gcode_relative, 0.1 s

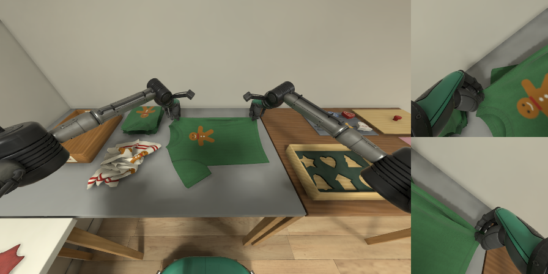R 691 -233 78, 5 1 -100, 100 0 5, 1, tips 16 43 122, 22 59 125, 4 60 124, -12 56 122, -27 58 110. L 689 137 78, 0 -2 -100, -100 -1 0, 0, tips 18 -47 120, 21 -61 126, 4 -53 123, -12 -52 122, -28 -54 109. Base. Head 0 36. Camera 150 0 482, 71 0 -70, 0 -100 0

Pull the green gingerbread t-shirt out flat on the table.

T1 G91 G1 X0.5 Y-0.1 Z2.5 A0.0 B0.0 C0.0 S0.0
T2 G91 G1 X0.6 Y-0.3 Z1.6
